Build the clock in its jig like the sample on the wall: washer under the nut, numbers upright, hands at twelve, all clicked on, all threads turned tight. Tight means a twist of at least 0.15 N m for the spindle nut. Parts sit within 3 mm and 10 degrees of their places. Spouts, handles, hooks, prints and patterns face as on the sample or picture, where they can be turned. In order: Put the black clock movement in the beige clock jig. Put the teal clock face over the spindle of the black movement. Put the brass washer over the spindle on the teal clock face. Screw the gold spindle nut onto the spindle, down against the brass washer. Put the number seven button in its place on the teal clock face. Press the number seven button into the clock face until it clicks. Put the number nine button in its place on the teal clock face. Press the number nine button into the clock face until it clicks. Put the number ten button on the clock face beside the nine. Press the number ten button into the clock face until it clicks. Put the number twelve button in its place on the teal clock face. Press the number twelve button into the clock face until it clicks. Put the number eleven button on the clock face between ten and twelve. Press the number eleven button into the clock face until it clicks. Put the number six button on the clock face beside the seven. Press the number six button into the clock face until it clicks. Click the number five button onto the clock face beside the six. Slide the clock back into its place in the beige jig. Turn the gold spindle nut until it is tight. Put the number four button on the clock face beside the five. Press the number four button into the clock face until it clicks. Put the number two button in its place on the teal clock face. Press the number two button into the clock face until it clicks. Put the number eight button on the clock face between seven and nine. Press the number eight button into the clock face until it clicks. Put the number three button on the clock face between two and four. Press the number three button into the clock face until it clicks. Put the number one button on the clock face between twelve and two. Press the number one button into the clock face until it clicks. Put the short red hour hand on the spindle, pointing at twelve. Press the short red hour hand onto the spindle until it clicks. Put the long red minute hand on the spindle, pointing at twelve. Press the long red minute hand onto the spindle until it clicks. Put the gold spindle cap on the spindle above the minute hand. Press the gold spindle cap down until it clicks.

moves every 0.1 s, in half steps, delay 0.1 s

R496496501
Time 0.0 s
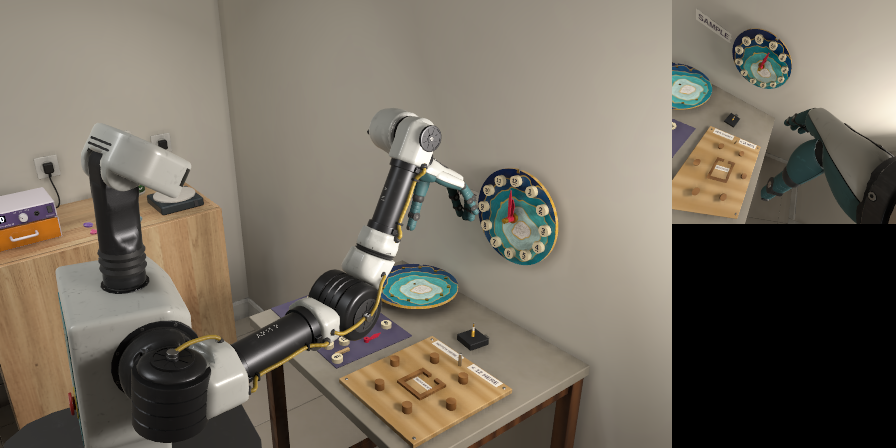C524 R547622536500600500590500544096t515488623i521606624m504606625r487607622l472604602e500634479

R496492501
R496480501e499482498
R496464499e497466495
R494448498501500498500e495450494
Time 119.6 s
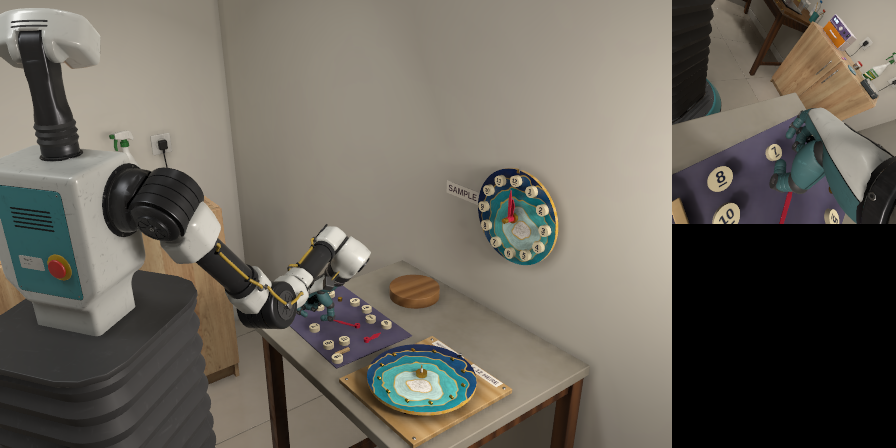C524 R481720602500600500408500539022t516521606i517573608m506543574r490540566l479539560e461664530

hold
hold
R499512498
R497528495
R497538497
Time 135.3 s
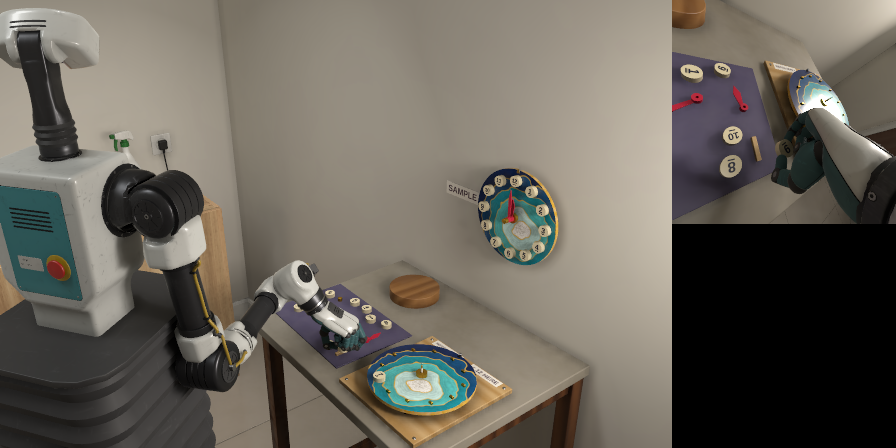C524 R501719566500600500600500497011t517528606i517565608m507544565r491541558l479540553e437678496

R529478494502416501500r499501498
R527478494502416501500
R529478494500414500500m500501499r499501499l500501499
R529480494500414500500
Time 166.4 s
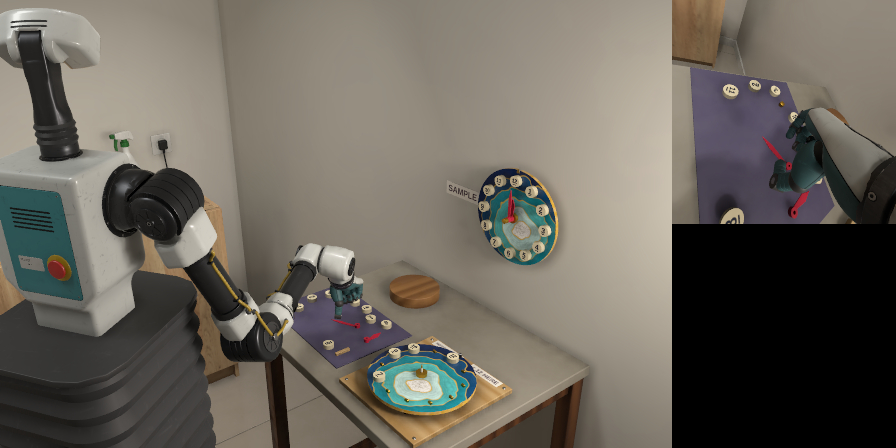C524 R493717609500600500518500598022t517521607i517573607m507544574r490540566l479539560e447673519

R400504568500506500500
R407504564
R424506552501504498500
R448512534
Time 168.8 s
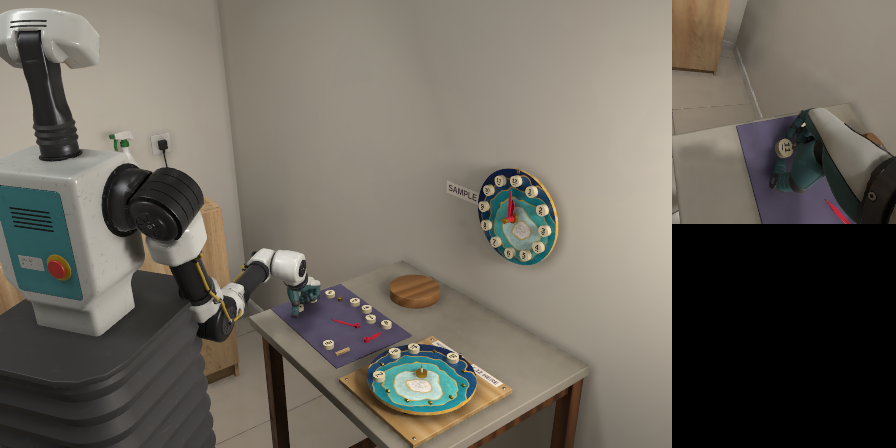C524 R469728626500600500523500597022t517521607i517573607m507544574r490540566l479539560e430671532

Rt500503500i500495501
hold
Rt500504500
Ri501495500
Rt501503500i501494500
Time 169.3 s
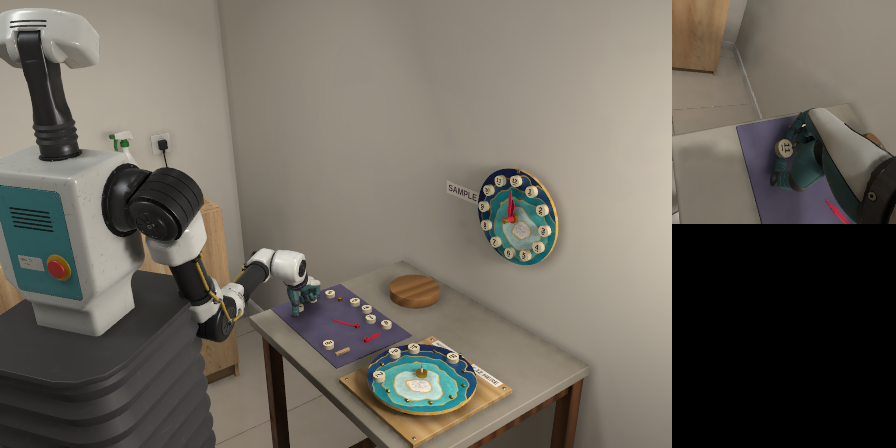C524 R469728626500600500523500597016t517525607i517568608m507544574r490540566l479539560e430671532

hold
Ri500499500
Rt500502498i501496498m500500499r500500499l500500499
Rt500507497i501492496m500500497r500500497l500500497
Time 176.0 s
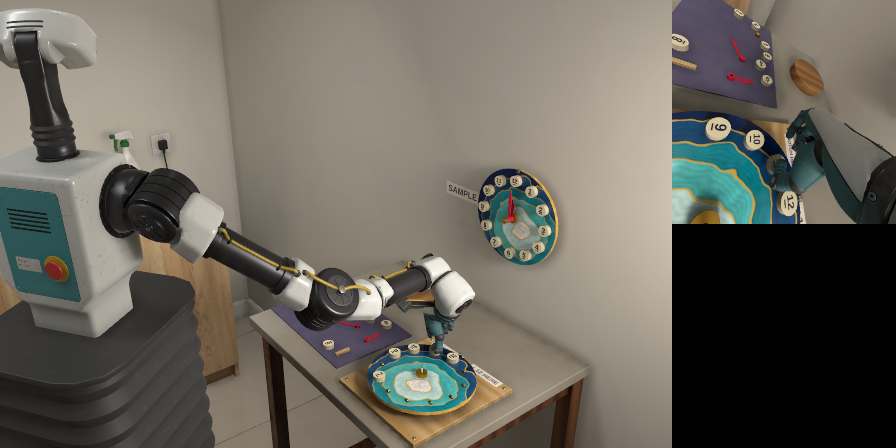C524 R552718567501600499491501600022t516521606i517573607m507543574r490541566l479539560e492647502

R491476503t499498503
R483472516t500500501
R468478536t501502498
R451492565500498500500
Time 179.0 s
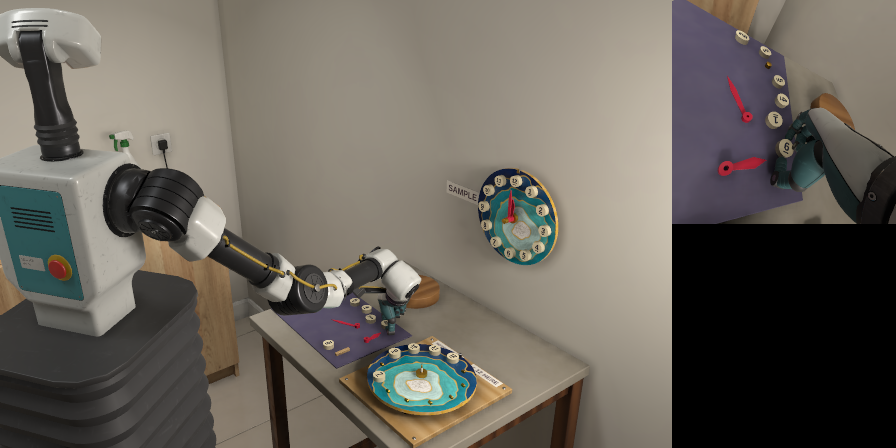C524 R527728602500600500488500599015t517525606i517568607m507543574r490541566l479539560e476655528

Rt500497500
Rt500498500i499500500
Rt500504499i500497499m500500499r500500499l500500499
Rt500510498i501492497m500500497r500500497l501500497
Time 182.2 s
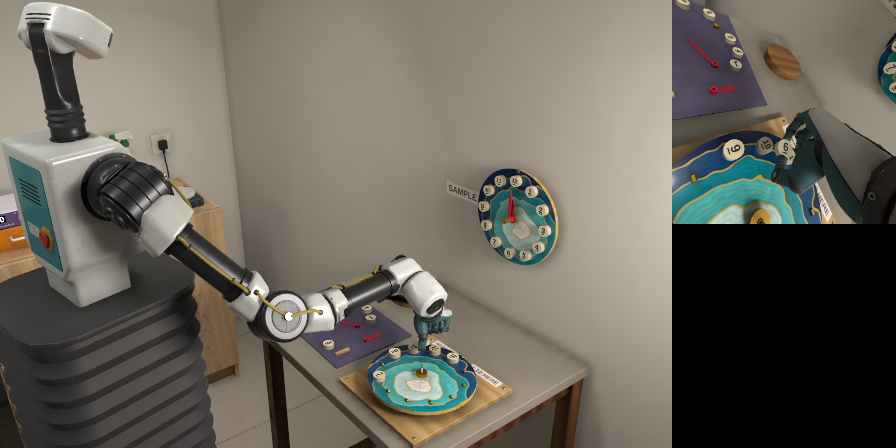C524 R546713561500600500530500595012t517528607i519564608m507545562r490543556l478542550e468657507

hold
hold
hold
hold
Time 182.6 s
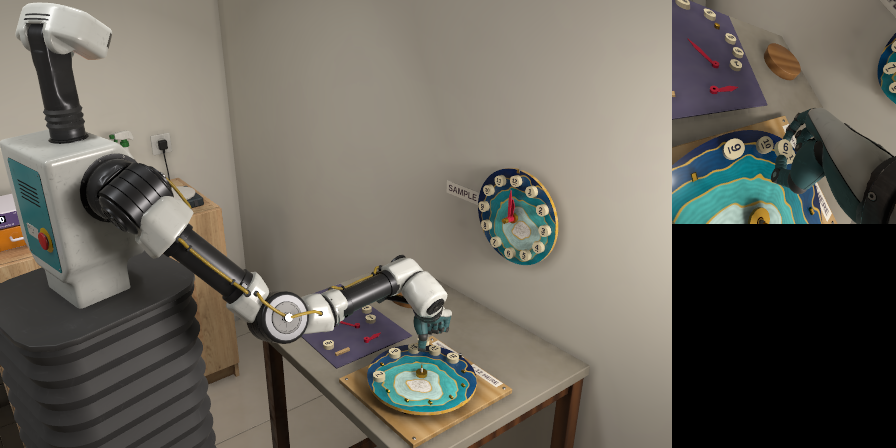C524 R546713562500600500530500595012t517528607i519564608m507545562r490543556l478542550e468657507

Rt502511495
hold
hold
R496494499
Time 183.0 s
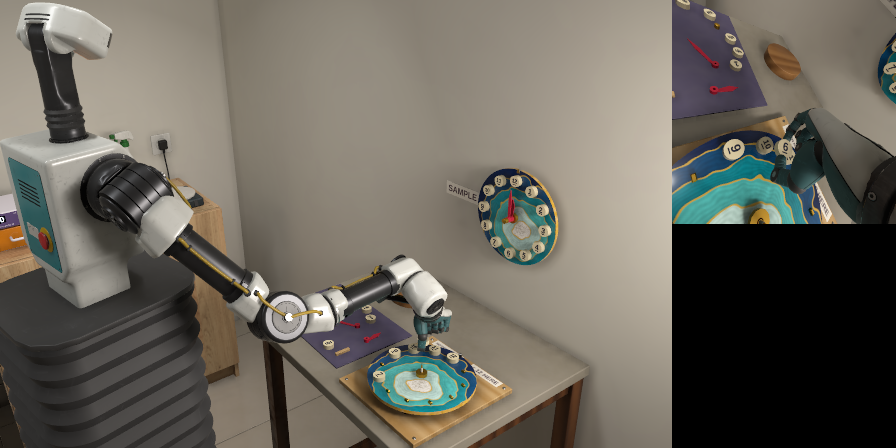C524 R546713561500600500530500595012t518528607i519564608m507545562r490543556l478542550e468657507

R490488491500506500500
R484480478500514500500
R473474458500526500500
R461470442500536500500
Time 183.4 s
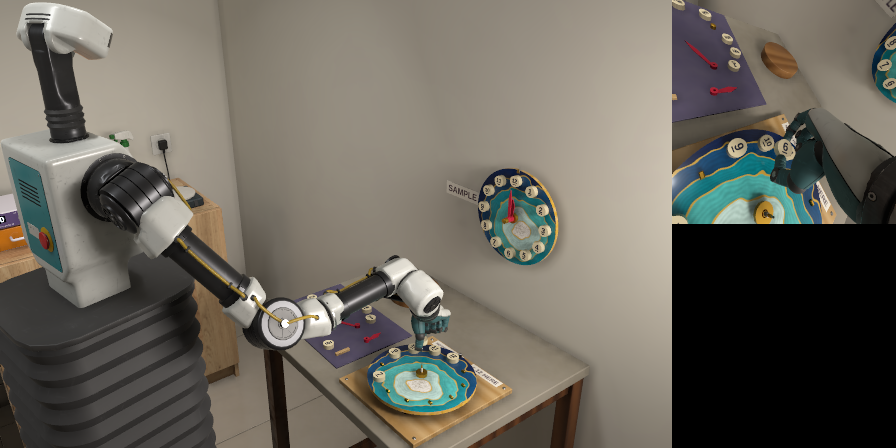C524 R544711558500600500538500592012t518528607i519564608m507545562r490543556l478542550e465659499

R448478424500548500500
R438488414500556500500
R436496409500560500500
R437498412500560500500
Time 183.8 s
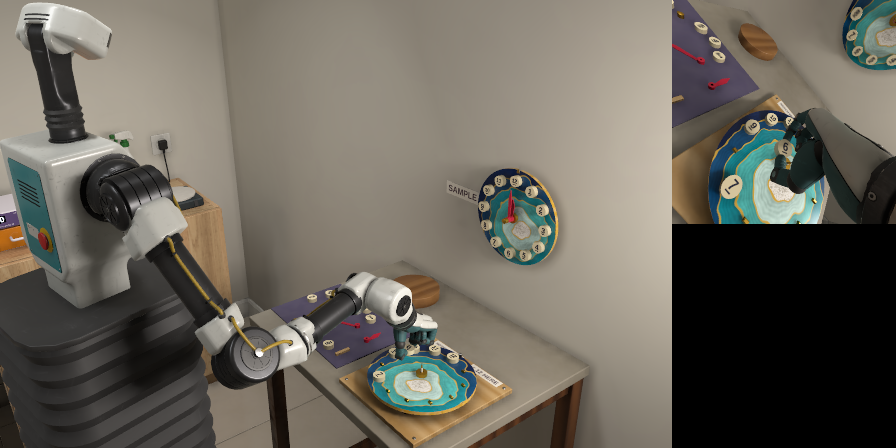C524 R533708541501600500569500573012t518528607i519564608m507545562r490543556l478542550e454659473

R443502420499554502500
R451506433499546502500
R468514455499532502500
R481520473500520500500
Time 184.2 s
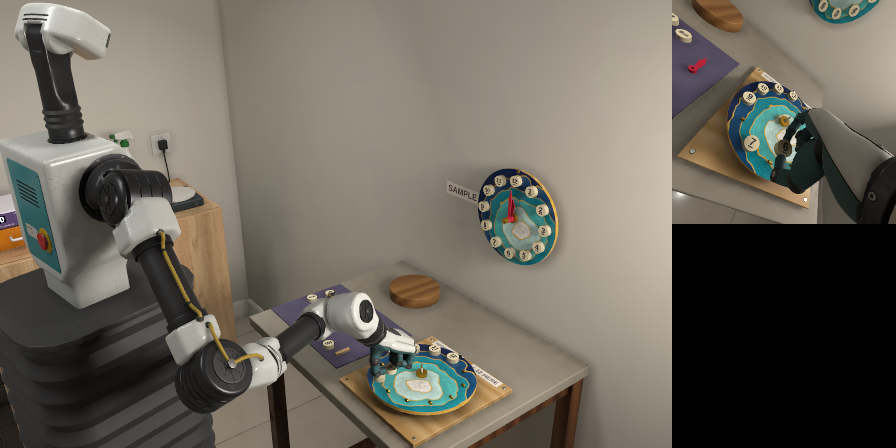C524 R523709527500600500588500548012t518528607i519564608m507545562r490543556l478542550e446652457

R492514491
hold
hold
hold
R499498502
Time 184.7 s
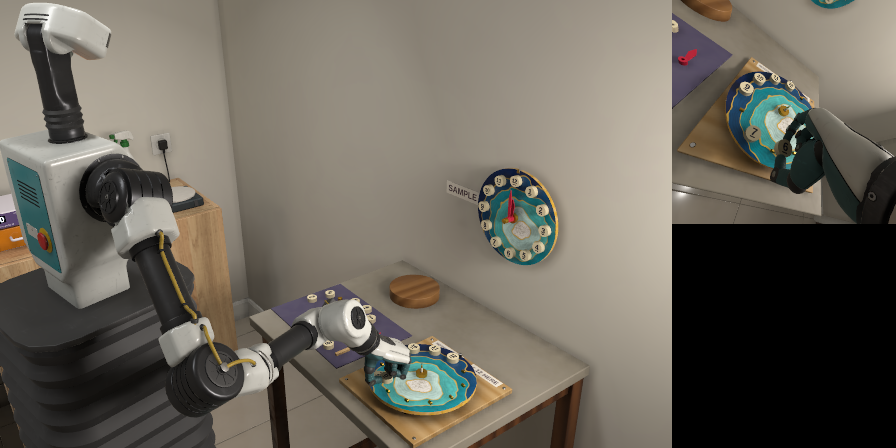C524 R522711526500600500590500544012t518528607i519564608m507545562r490543556l478542550e444653457

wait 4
R501498504
hold
hold
hold
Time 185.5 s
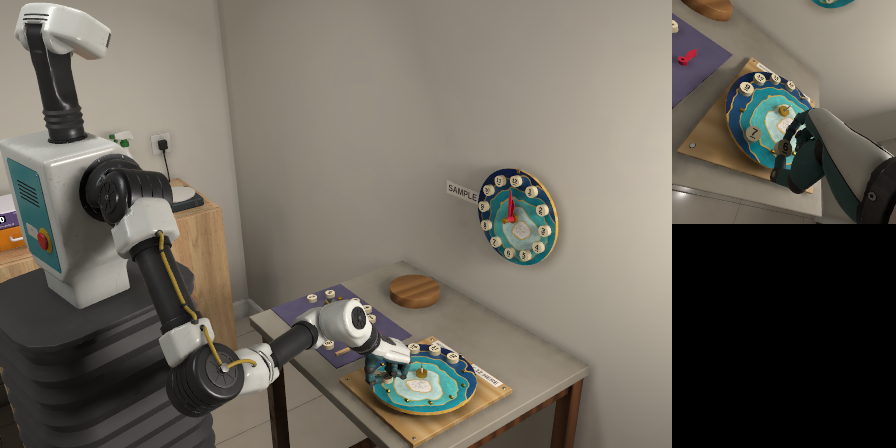C524 R522712526500600500590500544012t518528607i519564608m507545562r490543556l478542550e444653457

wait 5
R501510502500504500500
R504522501500506500500
R501530502500506500500
R501528502
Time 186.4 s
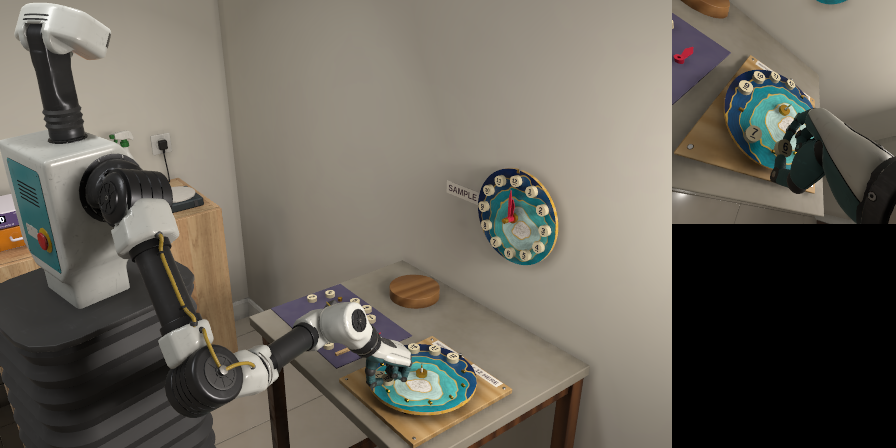C524 R523715526500600500591500542012t518528607i519564608m507545562r490543556l478542550e442657460

R499522502500502500500
R499514502
R498506501
hold
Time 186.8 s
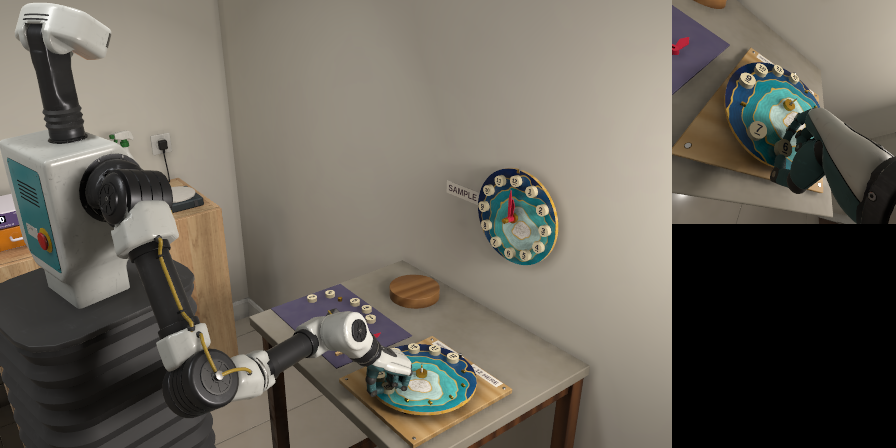C524 R523719526500600500591500541012t518528607i519564608m507545562r490543556l478542550e441660463

R499498502
hold
hold
R499496502t500506497i500493497
R499494502t500501500i500499500
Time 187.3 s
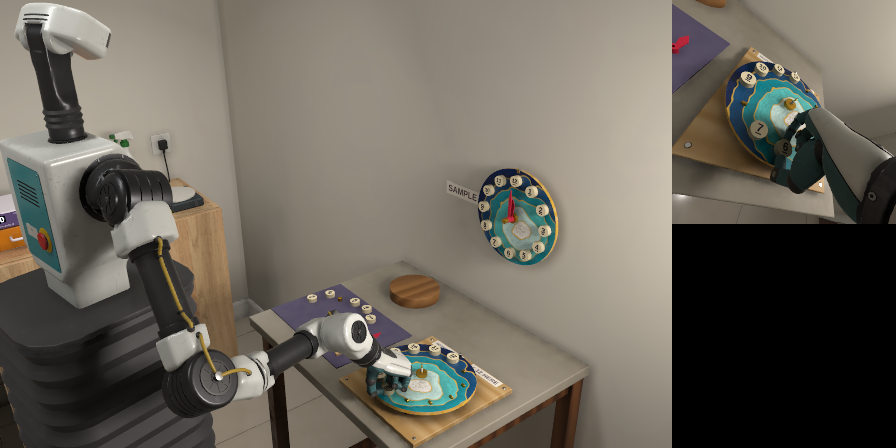C524 R523719526500600500591500541012t518528607i519564608m507545562r490543556l478542550e441660463

R499492502t500498500i500502500
R499492502t500495501i501504500
R499490502t499491501i499509499m500499503r500499502l500499501
R499488502t498493500m500499506r500498506l501498505
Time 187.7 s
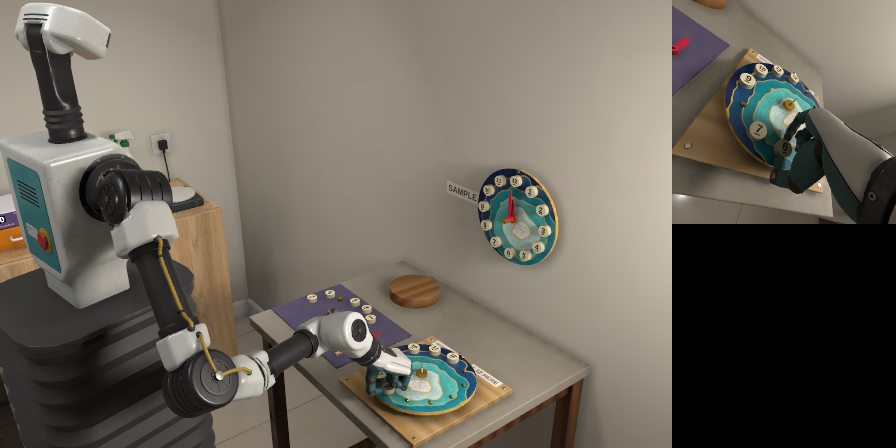C524 R523718526500600500591500541019t518523608i519569608m507545563r490542556l478542551e441659462

R505488506t498498499i498504500r500499504l500499504
R512490510i499500500m500500506r500499503l501498504
R521492515t500502499m500500505r500499505l500499504
R528494519m500499505l501499504
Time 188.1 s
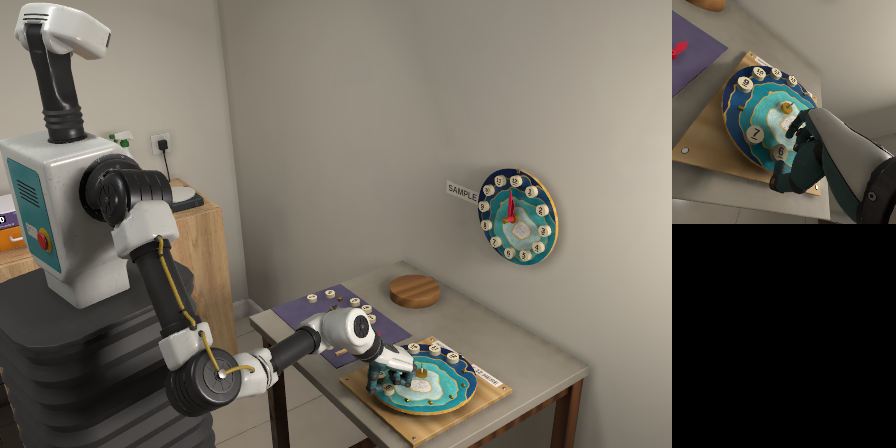C524 R525716527500600500591500541023t516521607i517573608m507544571r490540561l478539556e443659464

R523498515r500500504l500500503
R512500510r500500502
R503510505l500500501
R499516502r500500501
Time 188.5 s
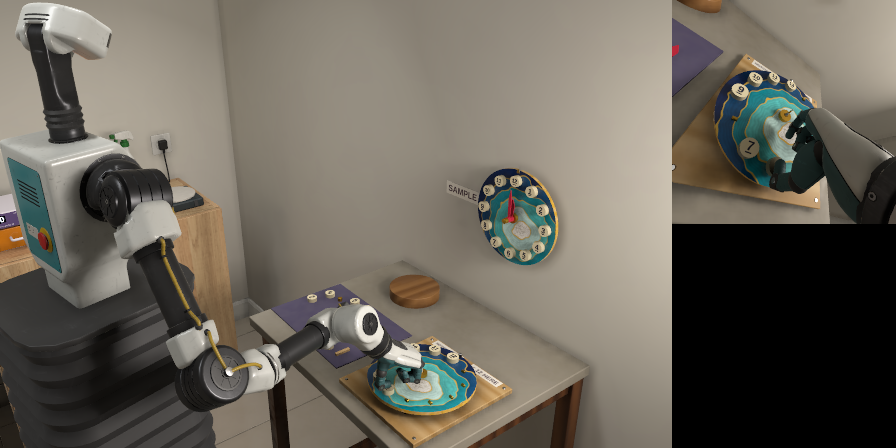C524 R529717529500600500591500541022t516521606i517573608m507543574r490540566l478539559e444661468

R498524501m500500501
R500530500
R500530500499500502500t501499502
hold
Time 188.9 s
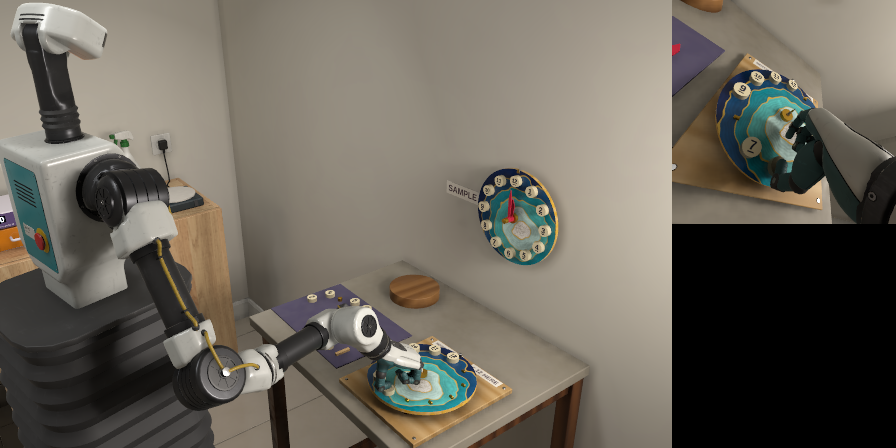C524 R528718529500600500591500541021t515522605i517573608m507543574r490540566l478539559e444662470

Rt502498503
hold
hold
R501514498t503498504
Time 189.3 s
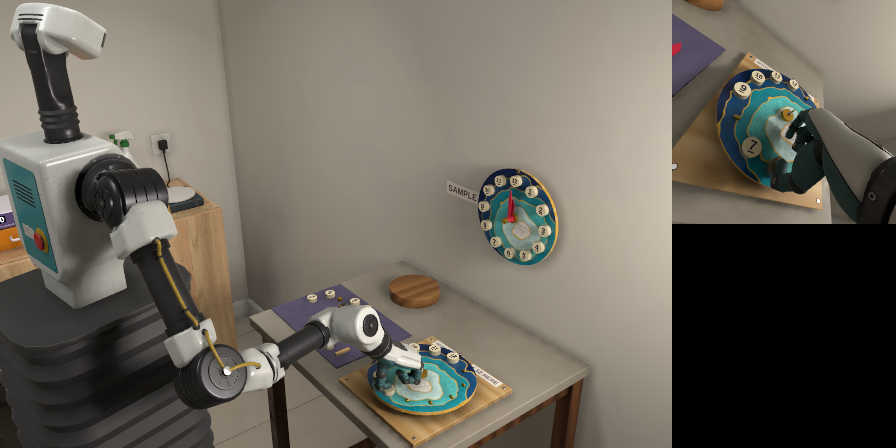C524 R528718529499600499591501542021t515522605i517573608m507543574r490540566l478539559e445662470

R501500498
R500488500
R498480501
R493468508
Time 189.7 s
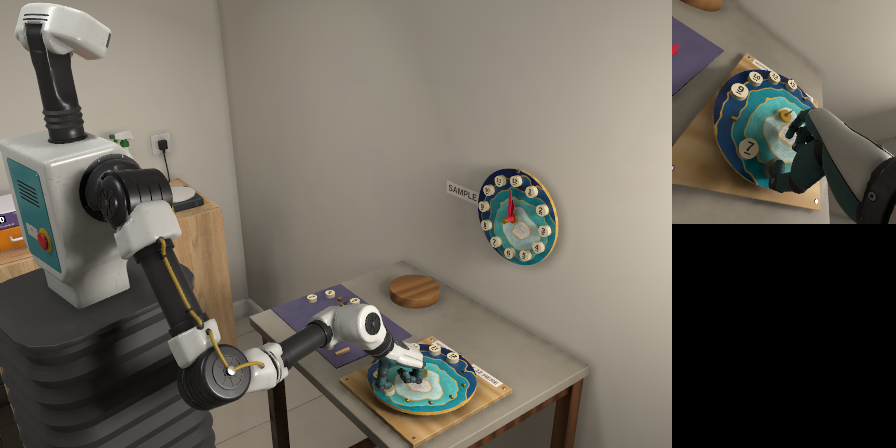C524 R529716529499600500591501541023t518520609i517573608m507543574r490540566l478539559e445661468

R492458520501496498500t499501499
R487462550501490498500t498501498
R484472581500484500500
R477488608500478500500
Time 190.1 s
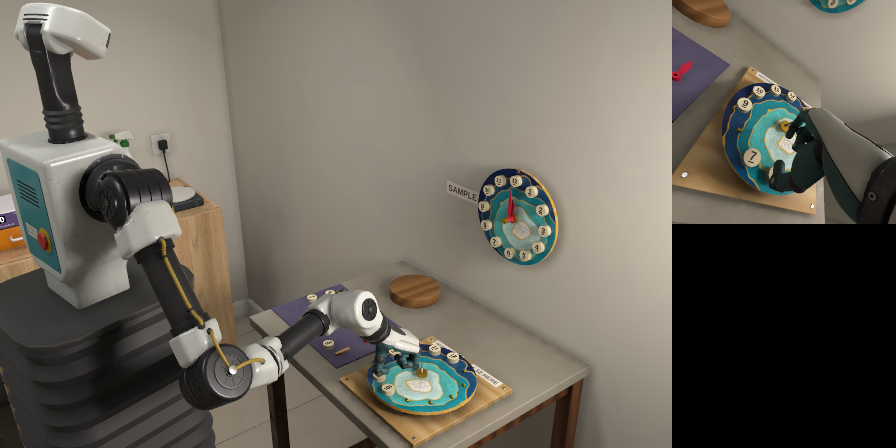C524 R527710538500600500589500546022t517521607i517573608m507543574r490540566l478539559e445663473

R475500624500474500500
R472510632500472500500
R473512630500474500500
R474510628500474500500
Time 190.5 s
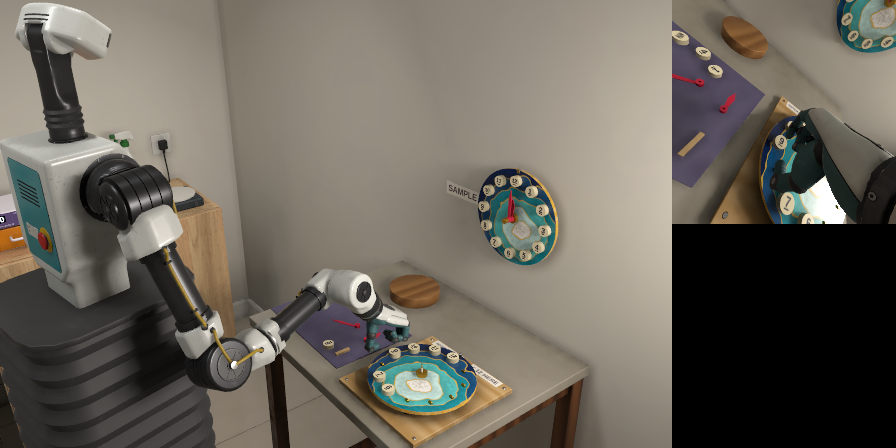C524 R522711563500600500579500561022t516521607i517573608m507543574r490540566l478539559e441673499

R472510627500474500500
R472510625501474498500
R472510625501474498500
R472510627500474500500
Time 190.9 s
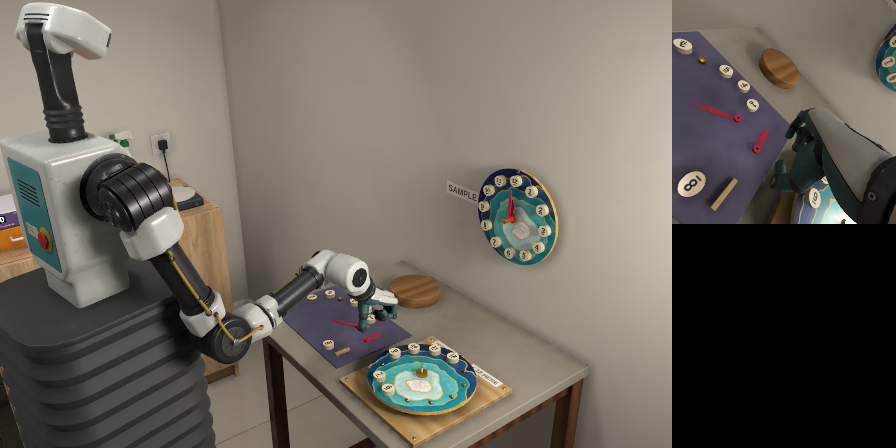C524 R517714588500600499566501575022t516521607i517573608m507543574r490540566l478539559e438673523

R472510627502474501500
R472510627502474499500
R472510625502474499500
R473508615501476498500
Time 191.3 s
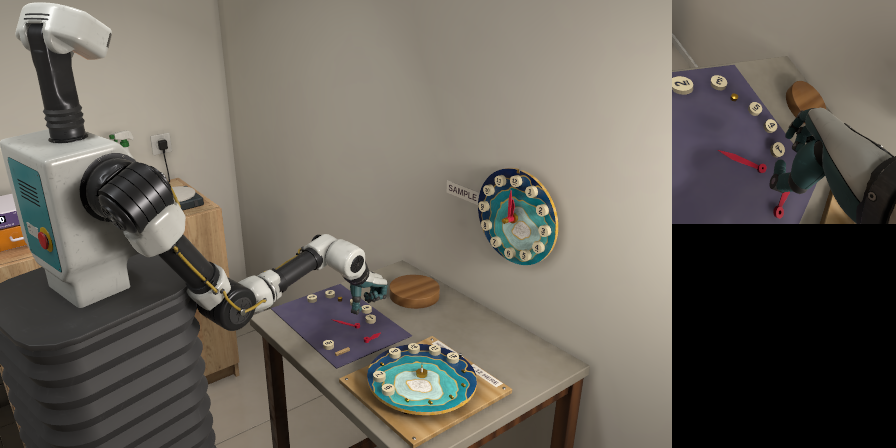C524 R512717614500600500551500586022t516521607i517573608m507543574r490540566l478539559e439665543

R477508604500478500500
R481512576500484500500
R487514548500490500500
R491512522
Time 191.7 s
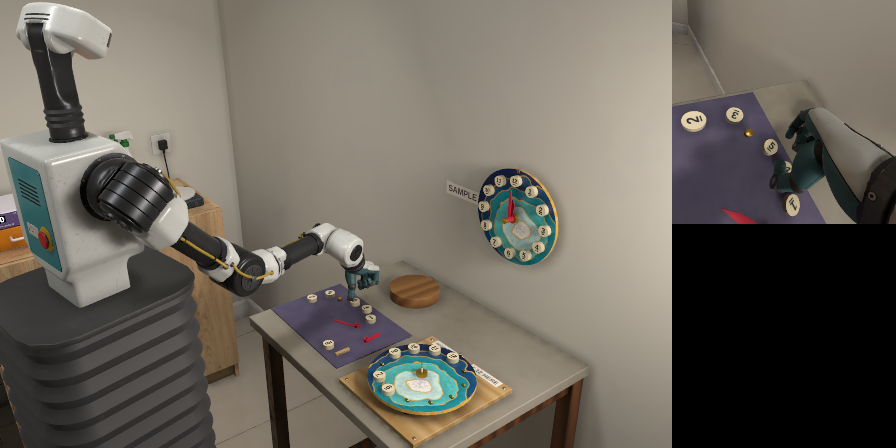C524 R508720631499600499541501591022t516521607i517573608m507543574r490540566l478539559e443655556

hold
R496498499502500499500
hold
hold
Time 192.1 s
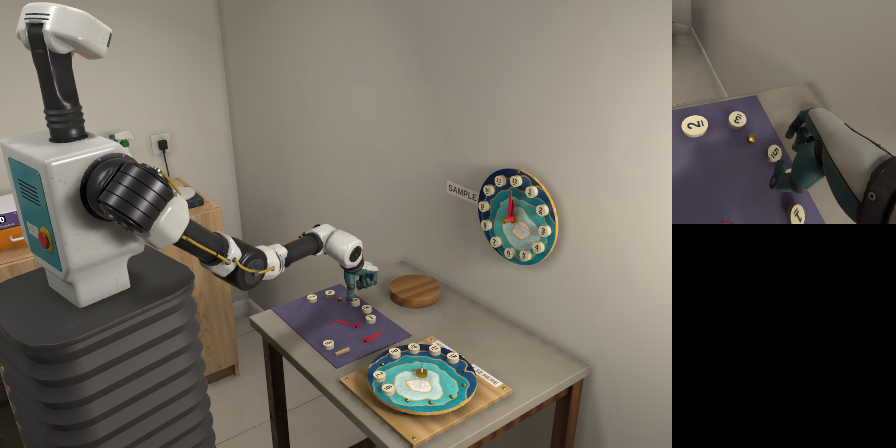C524 R508721631500600500540500592022t516521607i517573608m507543574r490540566l478539559e443655556

hold
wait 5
R495510496
R493526496
R493536496
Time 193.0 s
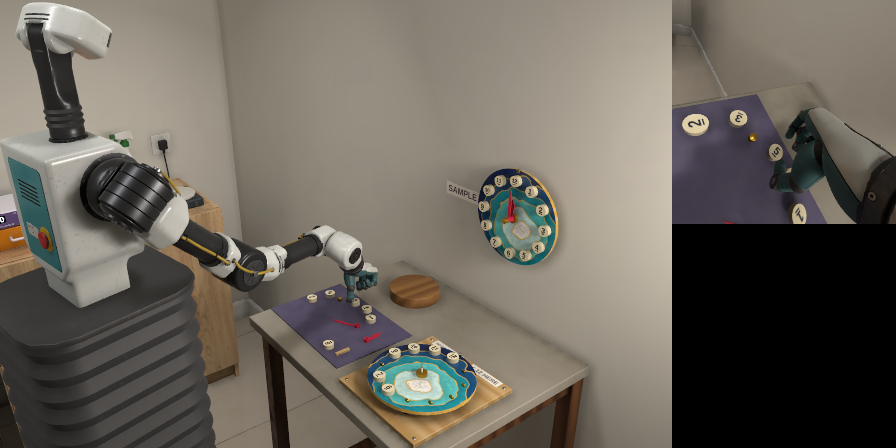C524 R508723631500600500540500592022t516521607i517573608m507543574r490540566l478539559e443654556

R496532499
R498518499
hold
hold
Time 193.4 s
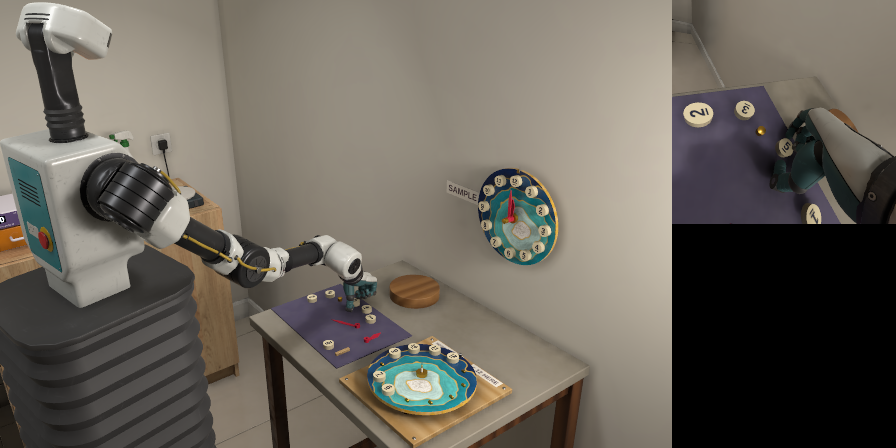C524 R508728631500600500540500592022t516521607i517572608m507543574r490540566l478539559e445653557

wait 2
Rt501505500i500495500
hold
Ri500495500
Rt500502500i500495500
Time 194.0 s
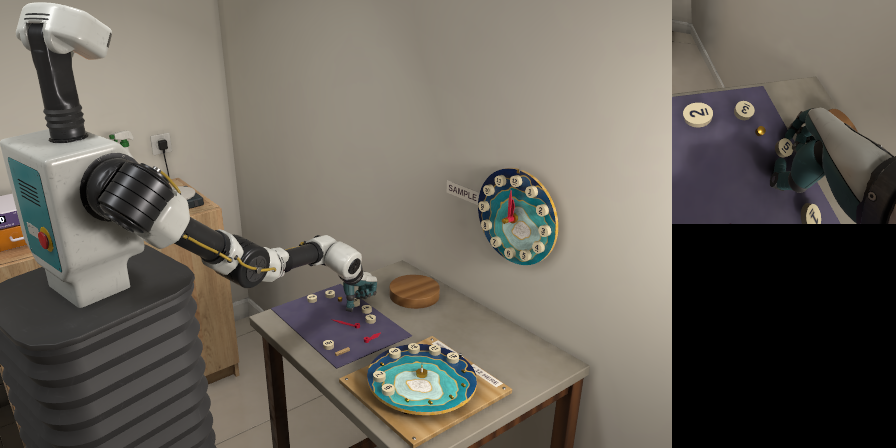C524 R508728631500600500540500592016t517525607i517568608m507543574r490540566l478539559e445653557

Rt500502500i501495500
Ri501495500
Rt500500499i500498499
Rt501505497i501494496m500500497r500500498l501501498
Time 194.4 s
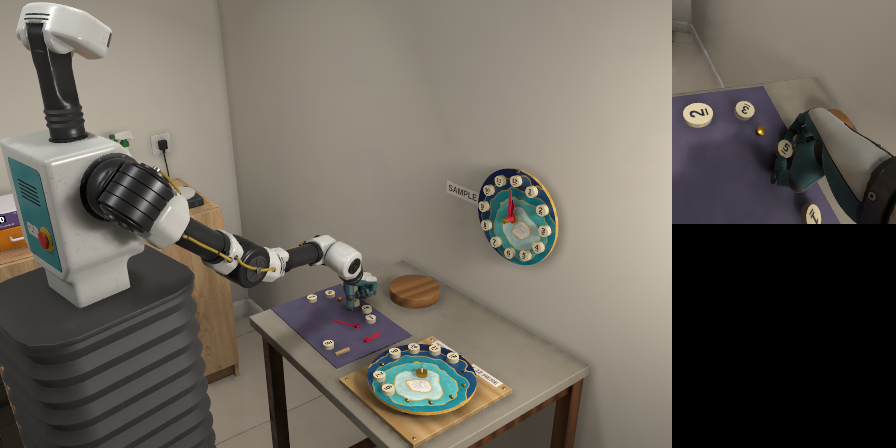C524 R508728631500600500540500592013t517526607i518564609m507543574r490540566l478539559e445653557

Rt501510496i502491495r500500497
Rt501511496i502490495m500500497l501501497
R496494499t501512496i502488495m500500497r500500497
R497480497m500500497r500500497l500500498
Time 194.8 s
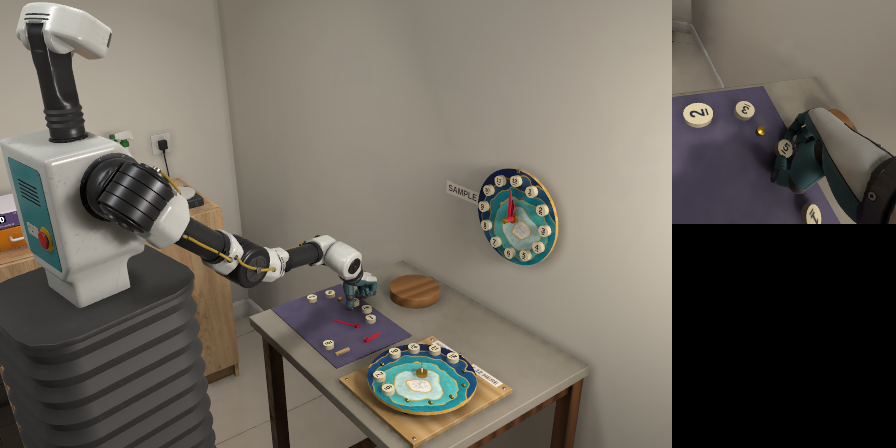C524 R508728631500600500540500592011t518527606i518564608m507543571r490540563l479540557e445653557

R500464487m500500497l500500498
R507458458498502499500m500500497r500500497l500500498
R515460423498506499500
R522468394500508500500t500511495m500500497r500501497l500501498
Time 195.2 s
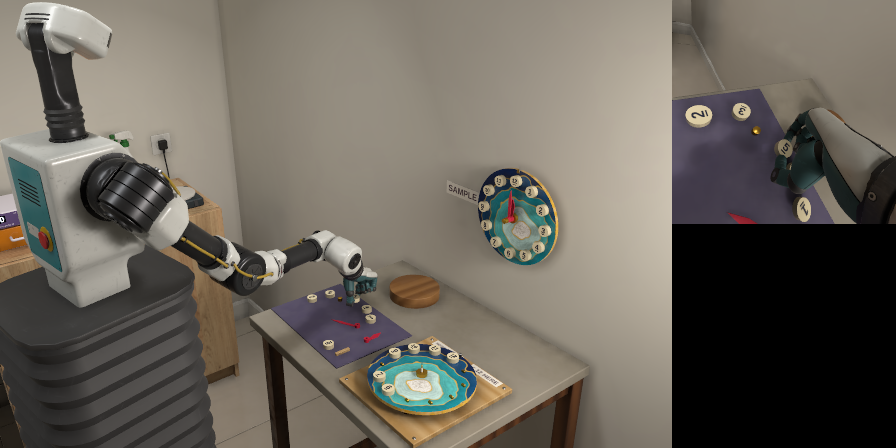C524 R509722626500600500541500591011t518528607i518564608m507543567r490540560l479540554e441660550

R527472378500508500500
R526476374500508500500m500500497r500501498l500501498
R526476374500508500500
R526476374499508502500m500501498r500501498l500501498
